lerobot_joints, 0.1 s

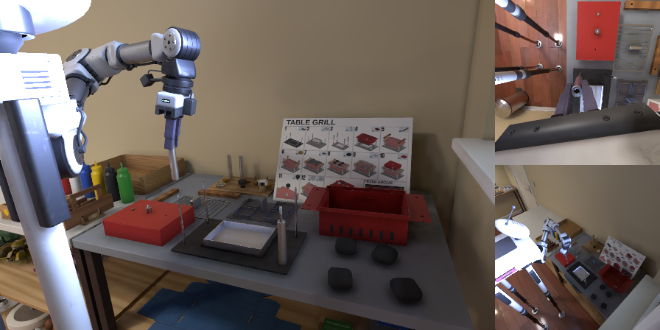R joints -39 115 62 134 47 103 -27, 453 -129 280, -6 23 -97, 97 26 0, 17. Torso joints 623. Base. Camera -128 -604 423, 87 41 -28, 41 -91 -6
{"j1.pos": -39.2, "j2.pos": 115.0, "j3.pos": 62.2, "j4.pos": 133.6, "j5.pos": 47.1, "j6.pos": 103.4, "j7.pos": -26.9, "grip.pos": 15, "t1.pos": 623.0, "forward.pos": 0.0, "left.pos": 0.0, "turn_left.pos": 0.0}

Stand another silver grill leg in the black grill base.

{"j1.pos": -39.0, "j2.pos": 114.4, "j3.pos": 63.6, "j4.pos": 134.5, "j5.pos": 48.4, "j6.pos": 102.4, "j7.pos": -27.1, "grip.pos": 0, "t1.pos": 622.9, "forward.pos": -0.2, "left.pos": -0.2, "turn_left.pos": 0.0}
